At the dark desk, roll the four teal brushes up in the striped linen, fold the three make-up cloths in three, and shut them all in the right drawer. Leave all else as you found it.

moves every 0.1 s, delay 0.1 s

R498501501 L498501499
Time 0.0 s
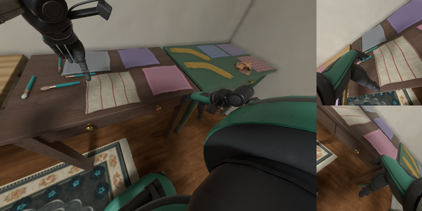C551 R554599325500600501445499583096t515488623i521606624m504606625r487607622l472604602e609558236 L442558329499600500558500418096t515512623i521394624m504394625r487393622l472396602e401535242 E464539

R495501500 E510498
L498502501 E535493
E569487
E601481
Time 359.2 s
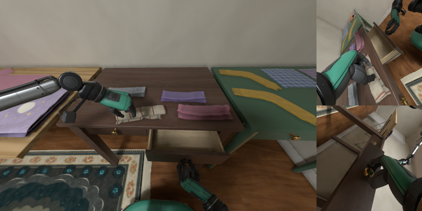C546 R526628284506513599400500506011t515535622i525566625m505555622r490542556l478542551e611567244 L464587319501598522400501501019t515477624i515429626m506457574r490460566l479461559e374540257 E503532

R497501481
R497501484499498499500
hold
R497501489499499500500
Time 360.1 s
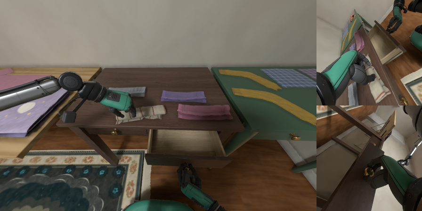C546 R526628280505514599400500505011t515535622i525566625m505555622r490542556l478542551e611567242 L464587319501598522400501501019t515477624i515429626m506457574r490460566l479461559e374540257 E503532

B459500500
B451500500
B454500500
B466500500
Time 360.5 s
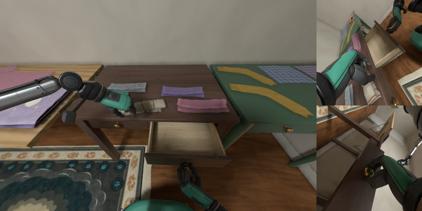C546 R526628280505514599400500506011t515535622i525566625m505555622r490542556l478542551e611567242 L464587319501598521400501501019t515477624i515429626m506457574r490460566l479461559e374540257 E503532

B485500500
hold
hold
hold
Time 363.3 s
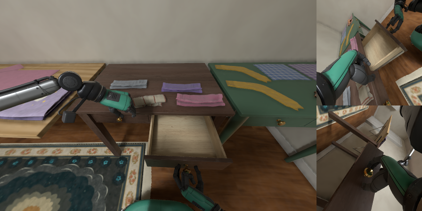C546 R525628278504514599400499504056t515511624i524582625m506583625r490540566l478540559e611567243 L464587319501598522400501501019t515477624i515429626m506457574r490460566l479461559e374540258 E503532

Lt500529500i504472499m498462547r497474550l499491537
Lt500527497i502477497m498441538r497446549l495459547
Li504486497m499448518r498436528l491439530
Rm500502501 Li503494498m500475502l494445505
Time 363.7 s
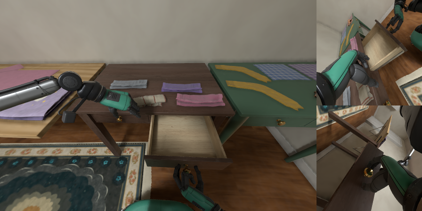C546 R525628278504514599400499504056t515511624i524582625m506583625r490540566l479539559e611567243 L464587319501598522400501501079t515505625i518401626m504423623r488438616l478452598e374540258 E503532

Lm500490499r501483498l499475496
Lr500494499l501491496
R498497502499501500500 L498502503499499499500t500495501i500503500m500505500r500504500l500499500
R498489499497501500500e512487481 L499501504499497499500i500502500m500505500r500505500
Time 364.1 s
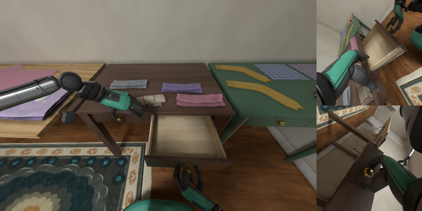C546 R525628278504514599400500504056t515511624i524582625m506583625r490540566l479539559e611567243 L464587319501598522400501501096t515512623i521398626m504395625r488396622l473400605e374540258 E503532

R500480498499501499500e517482472 L499500506499494499500t500494501m500505500r500505500l499500500
R505472496504501499500m500499500e518477467 L500499507498492499500m500502500r500502500l500502501
R512468500508501499500e519470468 L500499509498490498500t500498500
R520467506509500499500m500498499 L501499510498489498500t500499500i500495498
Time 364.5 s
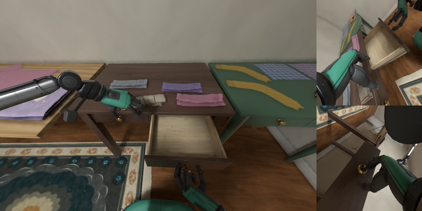C546 R526620277505514599400500505057t515511624i524582625m506584626r490540566l479539559e615563236 L464586320501598521400502493089t515506624i521405627m504401625r488400622l472401605e374540258 E503532

R525473517506500500500 L501500510497489497500t500495501i500494498m500501500
R527482530501501500500 L501499511497489497500t500499500i500493498
R526490539497501501500 L500499511498488498500i501497498
R525494544496501501500 L501499511498488498500t500502500
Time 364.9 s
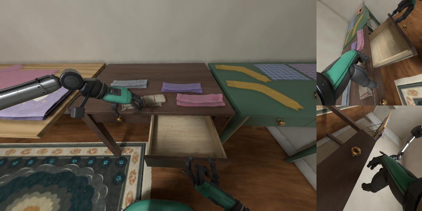C546 R536609283505507600400500505056t515511624i524582625m506582625r490540566l479539559e621550227 L465585324501598518403505477086t515503625i520403627m504402625r488401622l473402606e374540259 E503532

R523495541494502502500 L501500511498489498500
R520494532492503505500 L501501511497489498500i500497498
R517493523490504508500 L500501511497488498500i500496498
R514492519489505510500 L501501511498488498500t500499500i500492498
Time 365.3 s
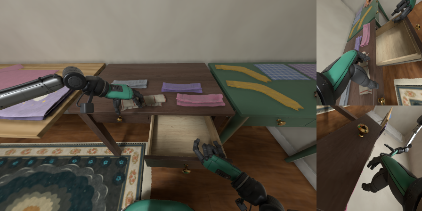C546 R546606297506515599400497506056t515511624i524582625m506582625r490540566l479539559e622543223 L466585328501599515408506462086t515505625i521405627m504402625r488401622l473402606e375540261 E503532

R512491517488506510500 L501501511499488498500t500493501i500495499m500502500
R511491517488506510500 L501502511498489498500t500487502i500499500m500503500
R511492516488505510500 L501502512498489498500t500486501i500504501m500504500
R510492515489505511500 L501502512498488499500i500504501
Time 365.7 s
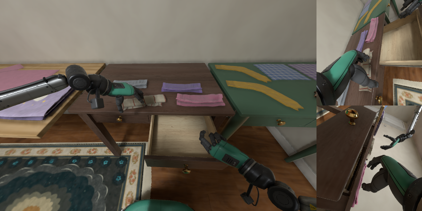C546 R552603304509532594402486514056t515511624i524582625m506582625r490540566l479539559e623538218 L467584331501599513416508446082t515499626i521400626m504404625r488401622l473402606e376541262 E503532

R508491514489505511500 L502501512499488499500t500511498i500499499m500497500
R507491514489505511500 L502501512498488499500i500495498
R506491514488506510500 L502502512498488499500i500495498e510495516
R505491514488506510500 L502502512498488499500i500500499e511496516
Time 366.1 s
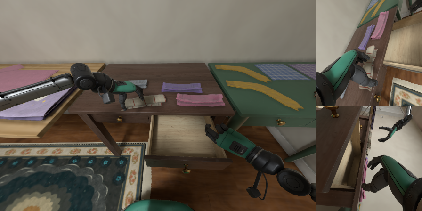C546 R557600308507549587406474522056t515511624i524582625m506582625r490540566l479539559e623534214 L468584336500599511427508433083t515500625i521402626m504403625r488401622l473402606e378541265 E503532

R504491513488505510500 L502502512499488499500i500502500
R502491513488505511500 L502502512499489499500
R501490514489505510500 L501503512498489499500
R500489515489506508500 L502502512498488498500
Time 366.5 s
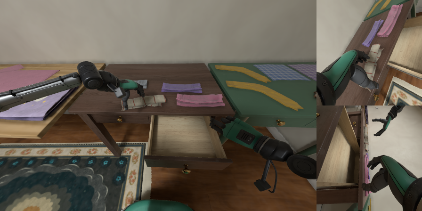C546 R562598312504563577412466533056t515511624i524582625m506582625r490540566l479539559e623532212 L469585340500600509439507421088t515504624i521402625m504402625r488401622l473402606e381541269 E503532

R501488516488508506500 L502502512498488498500
R500489515488509505500 L502502511498489499500
R500492514488509503500 L501502511498490500500
R502492516488509503500 L501502512498489500500
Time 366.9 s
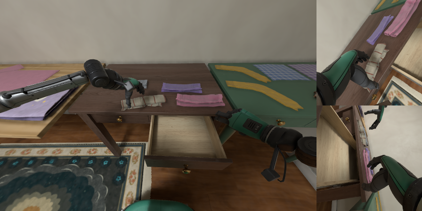C546 R567595315504575566420463547056t515511624i524582625m506582625r490540566l479539559e622527214 L470585344501600507453506412088t515504624i521402625m504402625r488401622l473402606e384542273 E503532

R503490518488509503500 L501503513498488500500
R506491517487510504500 L502503512498488499500
R506492516487510504500 L502504512498488499500
R507491515488510504500 L502504512498488500500e519495518
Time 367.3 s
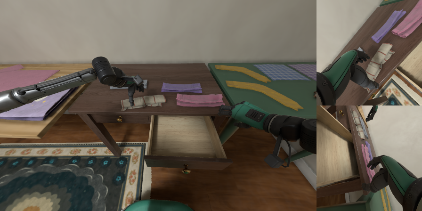C546 R571593317508586551429469563056t515511624i524582625m506582625r490540566l479539559e620513222 L471585348500600504468504405088t515504624i521402625m504402625r488401622l473402606e388543277 E503532

R508490515488510504500 L502505513498488500500
R510491513488510504500 L502504513498489500500
R509492511488510504500 L502505512497489499500
R509492510488510505500 L502505512497488499500
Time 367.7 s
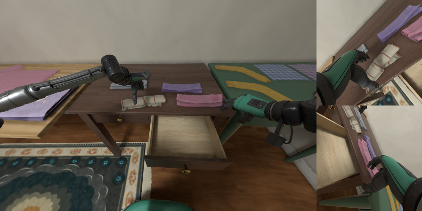C546 R575591320508594533440478577056t515511624i524582625m506582625r490540566l479539559e612497231 L472586353500600502484502401088t515504624i521402625m504402625r488401622l473402606e392543281 E503532

R509493510488509505500 L502506513497488500500
R508493510488509504500 L503507513497488501500
R507494509489509504500 L503507513497489501500
R507494508490509504500 L503506512498490500500
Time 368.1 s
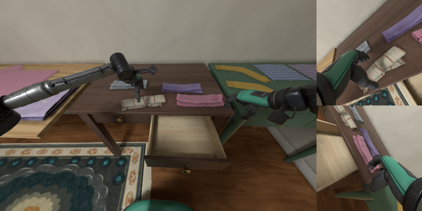C546 R578588322505599515451489587056t515511624i524582625m506582625r490540566l479539559e600484239 L473587357500600498501498400088t515504624i521402625m504402625r488401622l473402606e399543286 E503532

R506495507491508503500 L502506510498491500500
R504496506493506502500 L501505507498493500500
R502498505496503502500e505501492 L500504506499496500500
R502499503498501499500e509503488 L500503504499498500500
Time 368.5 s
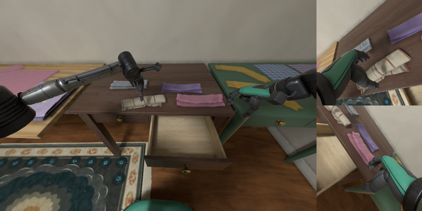C546 R580586324499600502462498592056t515511624i524582625m506582625r490540566l479539559e590478245 L474589360500600495514495401088t515504624i521402625m504402625r488401622l473402606e404544289 E503532

Re509502487
hold
L499502501500500500500
hold
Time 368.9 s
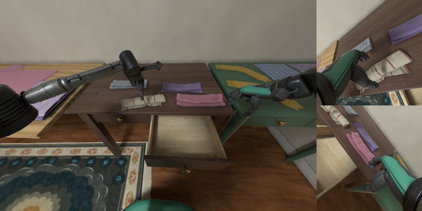C546 R581586324498600500463499593056t515511624i524582625m506582625r490540566l479539559e590478245 L474589361500600495516495401088t515504624i521402625m504402625r488401622l473402606e405544289 E503532

R501499503
hold
R501498503 L499503502
R502497503 L499504503
R503496504 L499505504
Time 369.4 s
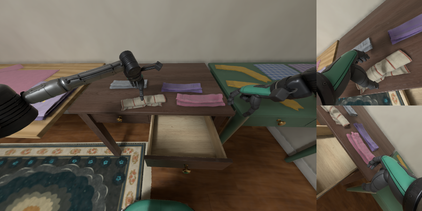C546 R581586324498600500463499593056t515511624i524582625m506582625r490540566l479539559e590478246 L474589361500600495516495401088t515504624i521402625m504402625r488401622l473402606e405544289 E503532

hold
hold
hold
L501505501499500500500
L502509502498500500500e511495506
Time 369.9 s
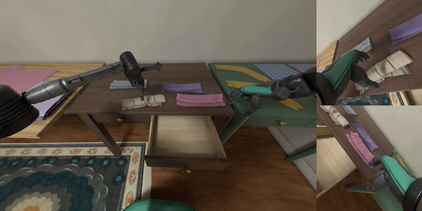C546 R581586324498600500463499593056t515511624i524582625m506582625r490540566l479539559e590478245 L474590362500600495516495401088t515504624i521402625m504402625r488401622l473402606e405544290 E503532

L503514502497500500500
L503516503497499500500
L503519502497499500500
L503520502498500500500
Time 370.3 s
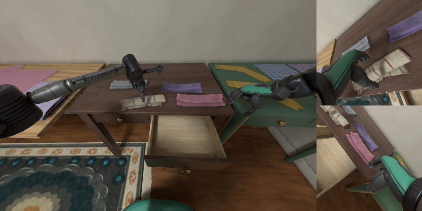C546 R581586324498600500463499593056t515511624i524582625m506582625r490540566l479539559e590478245 L475594362500600492517492402088t515504624i521402625m504402625r488401622l473402606e407545290 E503532

L501519501
L500517501499500500500
L500514501
L500510502
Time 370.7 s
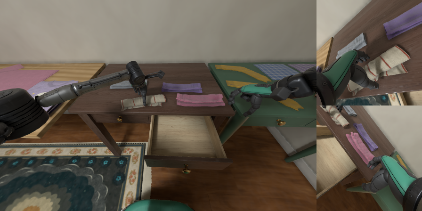C546 R581586324498600500463499593056t515511624i524582625m506582625r490540566l479539559e590478245 L476600361500599490517490402088t515504624i521402625m504402625r488401622l473402606e409548291 E503532

hold
hold
hold
Lt500495500i500505500m500505500r500505500l500505502
hold
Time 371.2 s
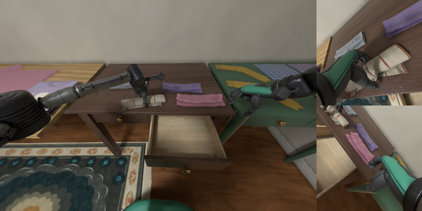C546 R581586324498600500463499593056t515511624i524582625m506582625r490540566l479539559e590478245 L476602362500599490517490402088t515504624i521402625m504402625r488401622l473402606e409549291 E503532

Lt500495500i500505500m500505500r500505500l500505502
Lt500495500i500505500m500505500r500505500l500506501
Lt500495500i500505500m500505500r500505500
Lt500495500i500505500m500505500r500505500l499503500
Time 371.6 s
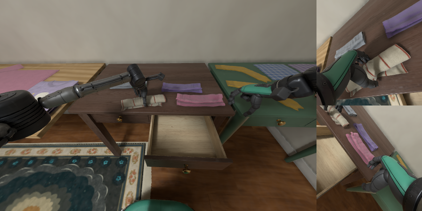C546 R581586324498600500463499593056t515511624i524582625m506582625r490540566l479539559e590478245 L476602362500599490517490402076t515498624i521408625m504408625r488407622l473412609e409549291 E503532

Lt500495500i500505500m500505500r500505500l499499499
Lt500495500i500505500m500505500r500505500l499497498
Lt500495500i500505500m500505500r500505500l499496498
Lt500495500i500505500m500505500r500505500l499492498
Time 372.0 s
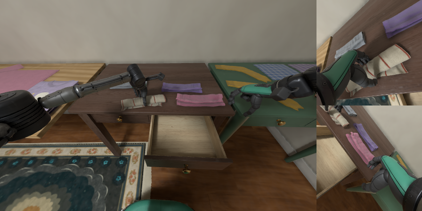C546 R581586324498600500463499593056t515511624i524582625m506582625r490540566l479539559e590478245 L476602362500599490517490402063t515492624i521415625m504414625r488413622l473418611e409549291 E503532

Lt500495500i500505500m500505500r500505500
Lt500496500i500505500m500505500r500505500
Lt500496500i500505500m500505500r500505500
Lt500496500i500505500m500505500r500505500
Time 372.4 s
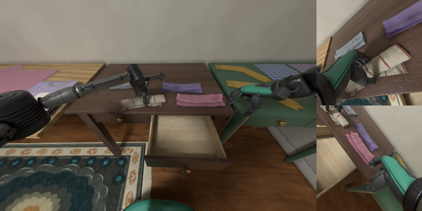C546 R581586324498600500463499593056t515511624i524582625m506582625r490540566l479539559e590478245 L476602362500599490517490402051t515486624i521421625m504421625r488420622l472411609e409549291 E503532

Lt500496500i500505500m500505500r500505500
L500503501t500496500i500505500m500505500r500505500
Lt500496500i500505500m500505500r500505500
Lt500496500i500505500m500505500r500505500
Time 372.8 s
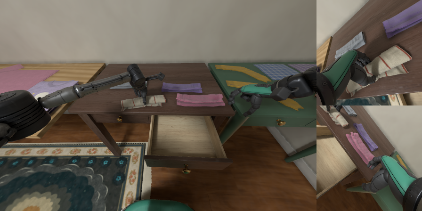C546 R581586324498600500463499593056t515511624i524582625m506582625r490540566l479539559e590478245 L476602362500599490517490402041t515482624i521427625m504427625r488426622l472410609e409549291 E503532

Lt500496500i500506500m500505500r500505500
Li500506500m500506500r500505500
Lt500495500i500507500m500506500r500505500
Lt500499499i500508499m500507499r500505500
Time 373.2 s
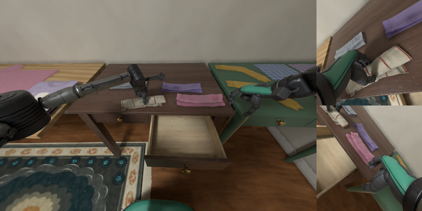C546 R581586324498600500463499593056t515511624i524582625m506582625r490540566l479539559e590478245 L476602362500599490517490402036t515481625i521431626m504431626r488432622l472410609e409549291 E503532

Li500509499m500507499r500505500
Li500509499m500507499r500506500
Lt500498500m500506499r500506500
Lt500498500i500508499m500507499r500506500
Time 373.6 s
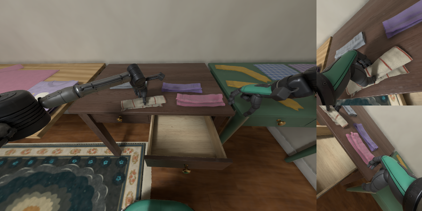C546 R581586324498600500463499593056t515511624i524582625m506582625r490540566l479539559e590478246 L476602362500599490517490402034t515485624i521436626m504436626r488438622l472410609e409549291 E503532

Li500503499m500507499r500506499
Lm500506499r500506499
Lt500496500m500507499r500506499
Lr500506500
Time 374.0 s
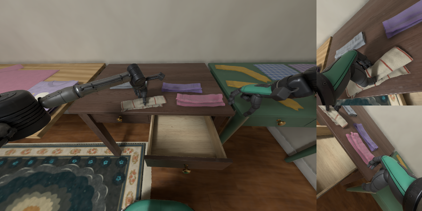C546 R581586324498600500463499593056t515511624i524582625m506582625r490540566l479539559e590478246 L476602362500599489517490402033t515488624i521440626m504441626r488443622l472410609e409549291 E503532

Lm500504499r500506500
Lt500490499i500503499r500502499
Lt500484498i500506498m501504497
Lt500479497i499508497m501505497
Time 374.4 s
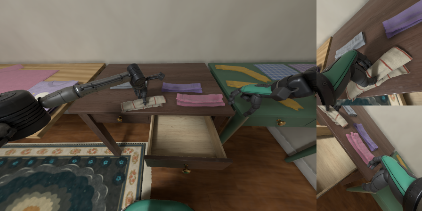C546 R581586324498600500463499593056t515511624i524582625m506582625r490540566l479539559e590478246 L476602362500599489517490402032t516488625i521441625m503443626r487447623l472410609e409549291 E503532

Lm501505498r500501500
Lt501487498i500506499m500504499r500502500
Li500506499m500504499
Lt501489498i500507499m500505499r500503500
